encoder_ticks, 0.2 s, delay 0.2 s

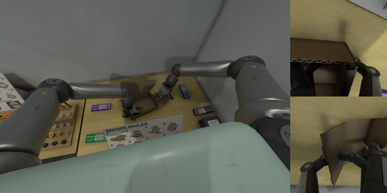R joints 77 46 -108 92 -55 -11 30, 528 -258 828, 10 8 -99, -24 97 5, 2, tips 0 -12 128, 23 78 145, 0 9 127, -23 77 145. L joints 74 12 -115 89 -63 -16 91, 427 40 784, -1 2 -100, -24 97 2, 19, tips 0 19 129, 23 -102 129, 0 -18 131, -23 -102 130. Torso joints 824. Base. Head -12 58. Camera 121 -14 1537, 52 -11 -85, -21 -98 0
2922,2568,815,3096,1424,1919,2391,2,0,-12,128,23,78,145,0,9,127,-23,77,145,2888,2182,739,3066,1333,1869,3088,19,0,19,129,23,-102,129,0,-18,131,-23,-102,130,824,0,0,2048,1913,2707

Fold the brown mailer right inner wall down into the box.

2941,2519,804,3158,1344,1782,2518,0,0,1,119,23,78,145,0,-12,113,-23,77,146,2881,2165,734,3041,1322,1877,3090,4,0,8,123,23,-101,130,0,-17,135,-23,-103,126,824,0,0,2048,1913,2707
